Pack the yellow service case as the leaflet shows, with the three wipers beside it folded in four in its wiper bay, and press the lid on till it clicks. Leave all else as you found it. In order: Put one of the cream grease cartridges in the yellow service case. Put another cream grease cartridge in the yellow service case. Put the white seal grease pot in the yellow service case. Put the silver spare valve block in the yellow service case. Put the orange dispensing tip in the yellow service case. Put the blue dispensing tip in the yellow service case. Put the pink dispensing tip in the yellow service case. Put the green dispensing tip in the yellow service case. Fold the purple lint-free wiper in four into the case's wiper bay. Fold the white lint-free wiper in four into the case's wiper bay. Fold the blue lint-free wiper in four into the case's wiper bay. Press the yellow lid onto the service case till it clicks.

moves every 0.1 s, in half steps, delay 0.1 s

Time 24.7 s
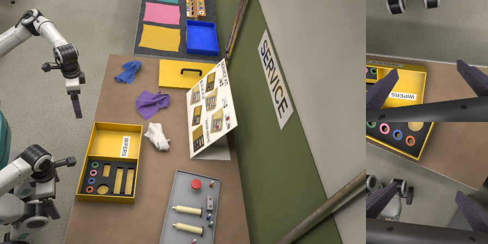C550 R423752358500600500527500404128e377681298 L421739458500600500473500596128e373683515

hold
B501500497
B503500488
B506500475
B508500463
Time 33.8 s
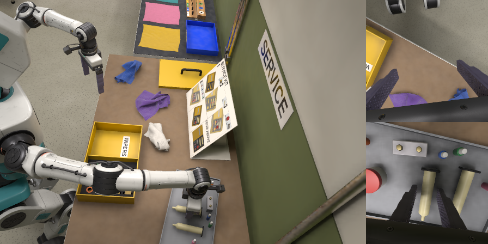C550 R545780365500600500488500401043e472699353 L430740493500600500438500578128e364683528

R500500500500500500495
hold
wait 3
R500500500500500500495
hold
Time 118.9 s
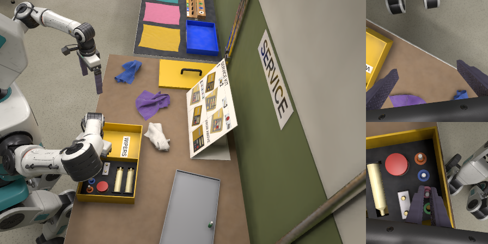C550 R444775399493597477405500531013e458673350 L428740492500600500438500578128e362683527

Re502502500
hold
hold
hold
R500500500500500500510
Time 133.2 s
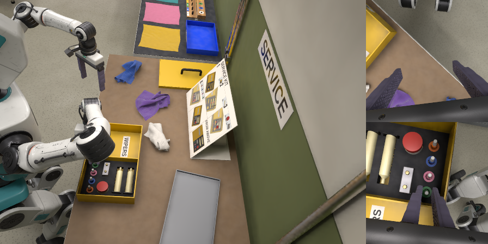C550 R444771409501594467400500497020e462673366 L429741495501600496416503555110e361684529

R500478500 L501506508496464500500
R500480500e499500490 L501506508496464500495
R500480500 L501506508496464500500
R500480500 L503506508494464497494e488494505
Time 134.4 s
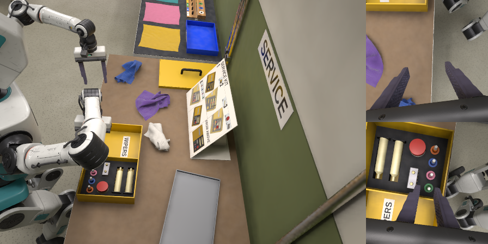C550 R446758411501596473400500497030e460672358 L431745500508599490403506475078e354683532

R511486511508500501500 L503506510494464499500
R513484511508500499504 L503504508494464497494
R511484511508500499500 L503504508496464500500e488492501
R511486511508500501504 L503506510496464500495e490490499
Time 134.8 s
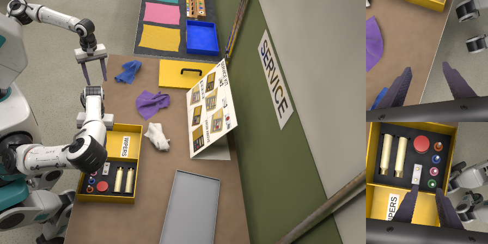C550 R449754414501598479400500497038e459672355 L432746502512599489414505449067e352683533

R511486511508500501500 L503506508496464500500
R511486511508500501503 L503506510496464500495
R511484511508500501500 L503504510496466500500
R511484511508500501504 L503506510496466500495
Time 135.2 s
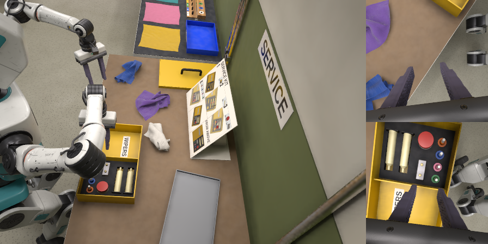C550 R451751416500599485400500497045e459673352 L432747505515598489431503428057e350682533

R511486511506500499500 L503506510496466500500
R509486511506500499500 L503506508496468498500
R507490509506500501500 L501504506496476498500
R504494504 L500502504498484500500
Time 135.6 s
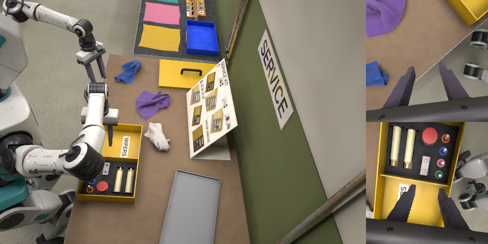C550 R453748418501599489400500497049e458673351 L433748506518598490449501414052e349682534

R502498502
L500500502500498500497
L500500502500500500497
hold
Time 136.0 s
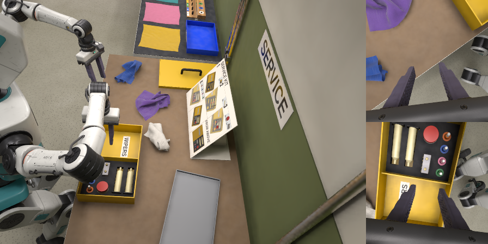C550 R453748419500600491400500497049e458673350 L433748507519598491455500410052e348682534

hold
hold
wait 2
R504498498
R506498495502502498500
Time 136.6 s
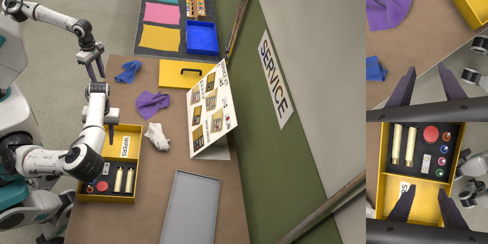C550 R454748419500600491400500497049e458673350 L433748507519598491455500411049e348682534

R511496493502506498500
R513494489502508498500
R517492487504510498500e490502477
R521492484504512498500e487502469
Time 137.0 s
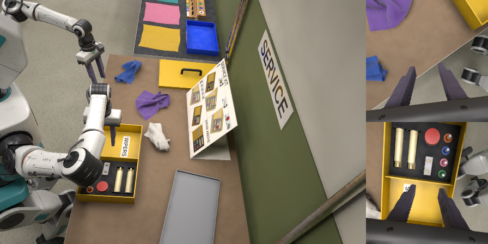C550 R457746416501600493400501503049e457674346 L433748507519598491455500411049e348682534

R524492480506514499500e485504467
R526490476506514499500e483506462
R526490474508516499500e481508460
R526490474508518499500e482510458
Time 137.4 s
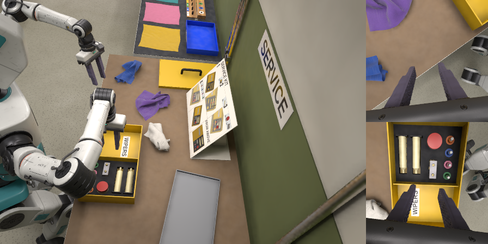C550 R462744411501600499401501514049e453676338 L433748507519598491455500411049e348682534

R527492472510518499500e480514458
R527494472510518501500e480520456
R525496472512520501500e480526456
R522498474514520503500e480532454
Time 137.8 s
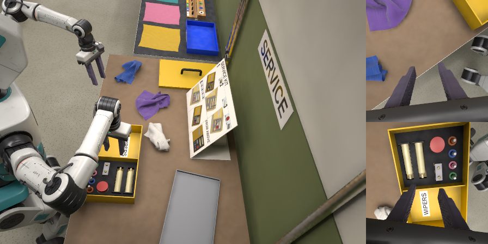C550 R468743405501600507404499528049e449681328 L433748507519598491455500411049e348682534

R518500475516518505500e482538456
R516504479516516505500e485542461
R513508485515514507500e489546465
R511510493517512508500e493550469
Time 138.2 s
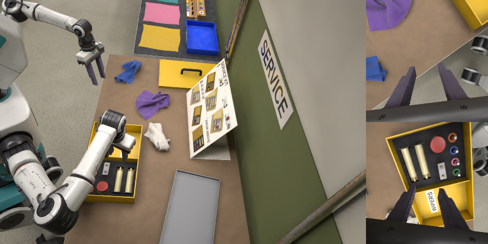C550 R471744401498598520409490539049e446691319 L433748507519598491455500411049e348682534

R508514501519510510500e496554476
R503516508519506510500e502558482
R499516516517504510500
R496514526517500510500e512558497
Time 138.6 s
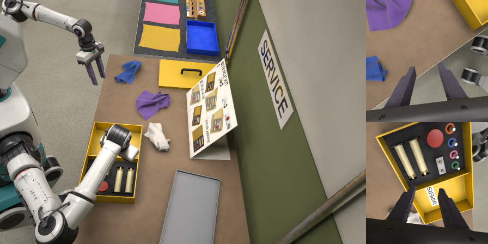C550 R472747403492594534412478542049e446704314 L433748507519598491455500411049e348682534

R491514533517498512500e518558504
R488514541517494512500e525556514
R486512549515490509500e528554521
R481508555513488507500e532546529 Le500496498
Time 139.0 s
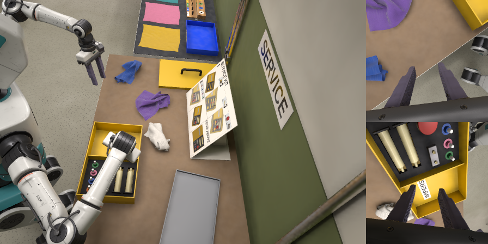C550 R470750411483588545412466534049e451716317 L433748507519598491455500411049e348682534

R477504558512486505500e535536535
R472500564510482503500e540530544
R471498562506480503500e542518550
R471496560504480500500e538510547
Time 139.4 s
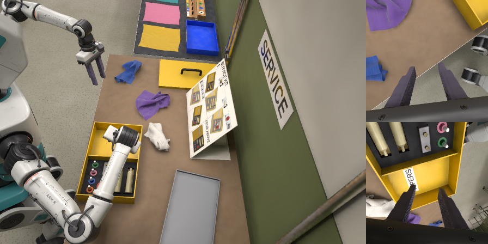C550 R464750424474584548410461520049e459722326 L433748507519598491455500411049e348682534

R469496558502480496500e536500549
R467496553501480494500e534492551
R470494548499480492500e531482555
R472494544497482492500e528476551
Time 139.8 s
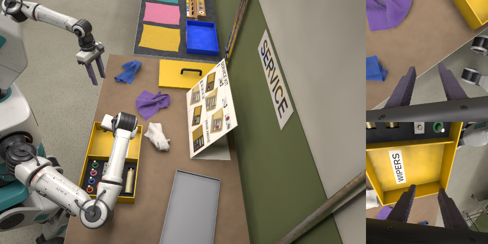C550 R458749435471585544407464508049e465722335 L433748507519598491455500411049e348682533

R472496540495482490500e526470550
R477498534493482487500e520466550 Le500504500
R481496528493484485500e516460548
R484496523491488485500e511454539
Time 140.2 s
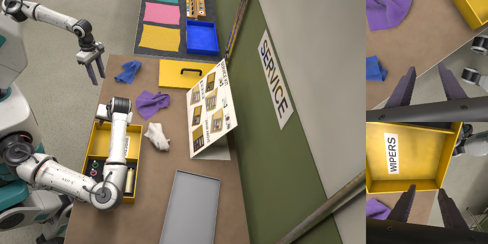C550 R453748444473590535404473495049e472713349 L433748507519598491455500411049e348682534

R488498517491488483500e507454537
R493500513491490483500e505460537
R497500512491492485500e501458532
R499500508491492485500e498456528
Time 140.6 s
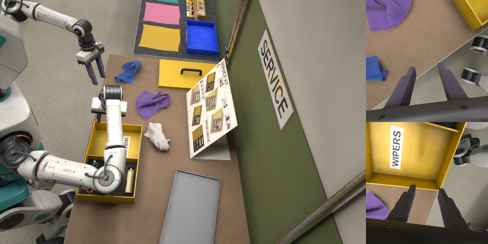C550 R451748447482595527402485489049e473704357 L433748507519598491455500411049e348682534

R501498506491494485500e496458524
R504498504493496485500e494460520
R506498503493498487500
R506498501495498490500e495474514
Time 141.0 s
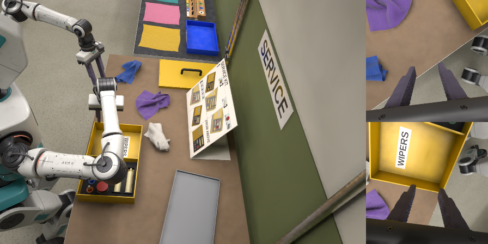C550 R451748448491597521401494487049e472697361 L433748507519598491455500411049e348682534

R506498501495498492500
R506498501497498494500e493478507
R504498500497500494500
R502498500498500496500
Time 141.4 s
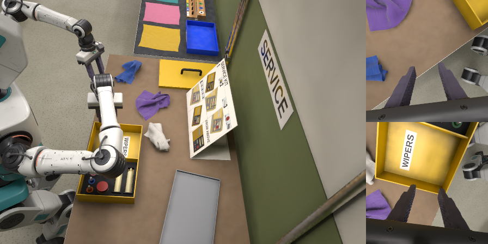C550 R453748448497598517401500486049e471691364 L433748507519598491455500411049e348682534

hold
hold
B501500501
B501500507
B502500516
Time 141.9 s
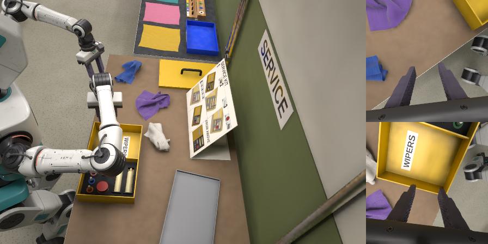C550 R453747449497598517401500485049e472691365 L432748508519598491456500410049e347682534

R500500500 L500500500 B503500527
B504500537
R500500502 L500500502 B504500547
L498500502 B505500555
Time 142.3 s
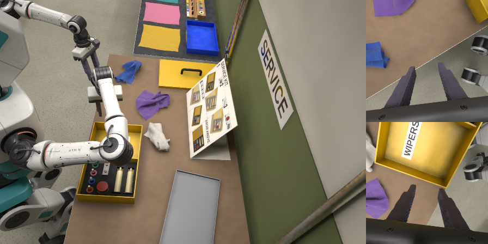C550 R450748459496598517403500476049e475691374 L425748515519598492464500407049e340682534

B506501562
B507501568
B507500573
B507500577
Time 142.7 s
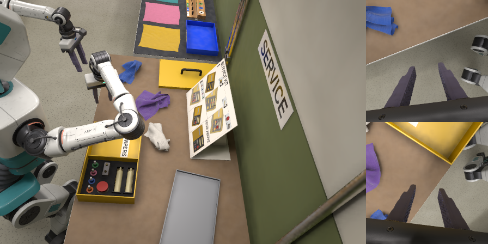C550 R440747482492599515411500455049e484691407 L403748531521598497485500401049e314682530

R500500500 B507501579
L498500500 B508501579
B508501579
R500500500 B507500577
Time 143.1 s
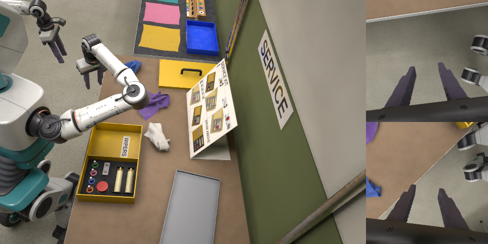C550 R426747501489599513422500438049e484691433 L379748542521598501506500400049e295682523

B507500573
B507500568
B506501562
B505501555
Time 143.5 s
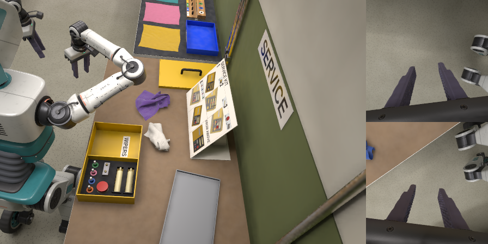C550 R405748519486599510439500421049e477691471 L350748547520598506530500405049e270682507

B504500547
R502500498 L502500500 B504500538
B503500529
L502500500 B502500518
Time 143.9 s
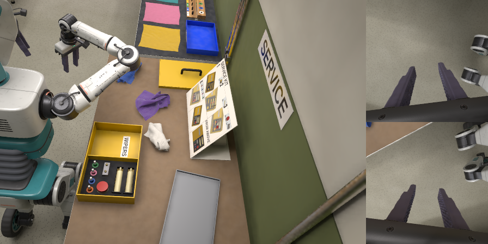C550 R394748525485599509449500414049e471691486 L335748547519598509541500409049e261682497

B501500508
R502500500 L504500500 B505500501
R502500500 B515500500
B528500500
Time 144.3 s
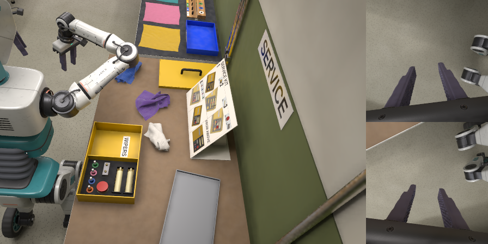C550 R392747528485598509450500413049e470691491 L334748549519598509542500409049e260682499

B540500501
B550500501
B557500501
B562500501
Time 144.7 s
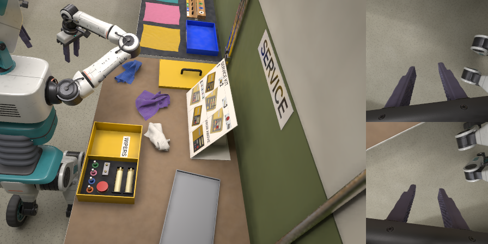C550 R392747549485598509450500413049e470691511 L334748570519598509543500410049e260682519

B564500501
B564500501
B562500501
B558500501
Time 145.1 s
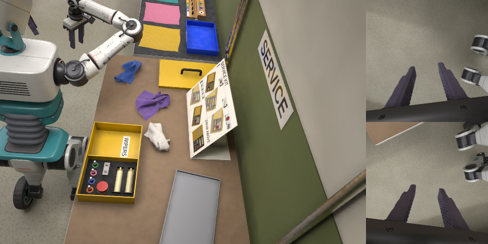C550 R392747574485598509451500413049e469691533 L333748594519598509543500410049e260682540

B551500501
B541500501
B531500500
B519500500
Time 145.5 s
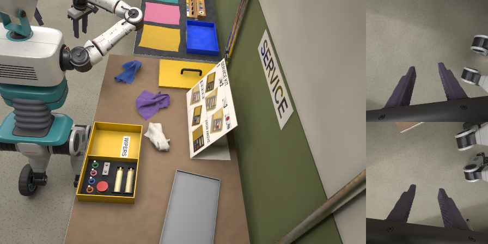C550 R391748596485599508451500413049e469691559 L333749617519598509543500410049e260682566

B508500500
B501500497
B499500490
B500500483
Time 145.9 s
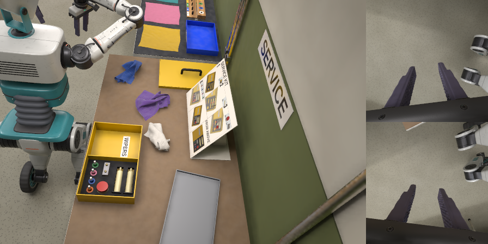C550 R392747597485599509450500413049e470691559 L334748619519598509542500409049e260682569

B502500476
B503500469
R502500500 B503500462
L502500500 B503500456
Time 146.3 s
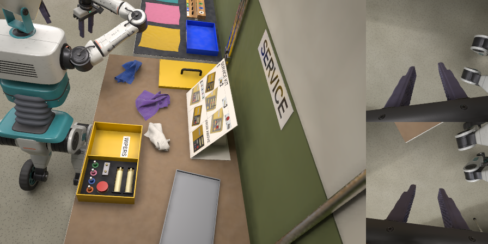C550 R400747595486598510444500417049e473691553 L343748621520598507535500406049e265682575

B503500450
B503500444
B504500439
B504500435
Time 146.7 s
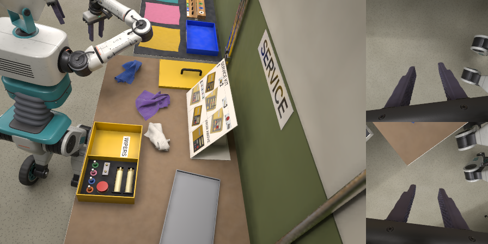C550 R417747587488598512429500429049e482691530 L366748622521598504518500402049e282682593

B504500431
R500500498 B504499427
L502498498 B505499423
B505500420
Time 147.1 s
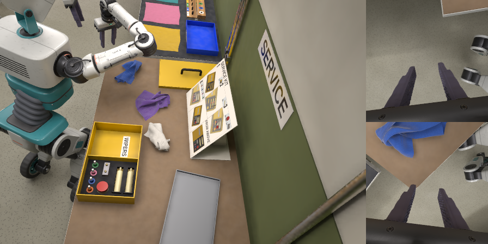C550 R433747575490598514417500444049e486691511 L390748620521598500499500400049e299682605

R502500500 B505500418
B504500417
L500500500 B505499417
B505499416
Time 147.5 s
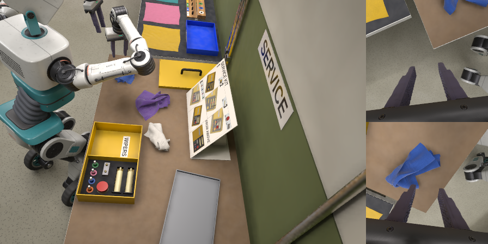C550 R453747553495598517405500469049e485691473 L424748608520598494471500404049e335681620

B505500416
B504500417
B505500419
B505499421
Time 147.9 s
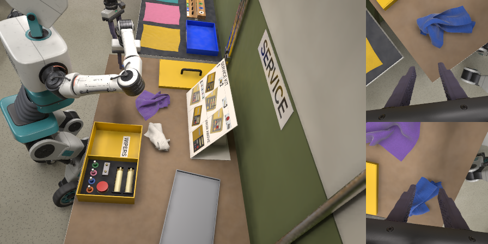C550 R464747529499598518400500494049e475691443 L449748589518598489448500415049e367681623

B505500424
B504500427
B504500431
B504499435
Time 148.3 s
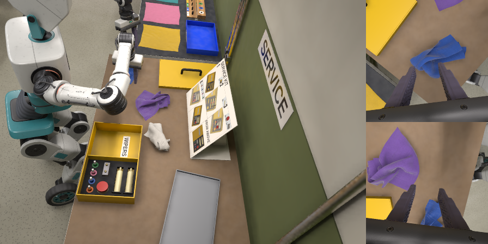C550 R469747506503598517401500516049e460691420 L468748568515598485430500428049e395681619

B503499440
R500500502 B503500445
B503500451
L500500502 B503500457
